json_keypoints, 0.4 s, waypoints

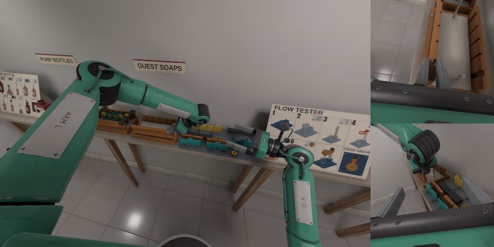R 517 -169 980, 48 87 -7, 87 -49 -2, 110. L 605 128 897, 11 76 -64, 99 -14 1, 13. Base. Camera 140 5 1350, 76 6 -65, 8 -100 0
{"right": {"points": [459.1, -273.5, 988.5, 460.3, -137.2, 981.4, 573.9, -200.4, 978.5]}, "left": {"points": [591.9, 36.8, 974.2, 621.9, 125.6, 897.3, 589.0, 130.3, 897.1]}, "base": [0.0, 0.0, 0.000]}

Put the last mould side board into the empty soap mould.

{"right": {"points": [458.4, -273.0, 988.9, 459.7, -136.7, 981.7, 573.3, -199.9, 979.0]}, "left": {"points": [591.8, 36.5, 970.9, 615.3, 127.0, 895.0, 595.5, 129.8, 894.8]}, "base": [0.0, -0.1, 0.000]}
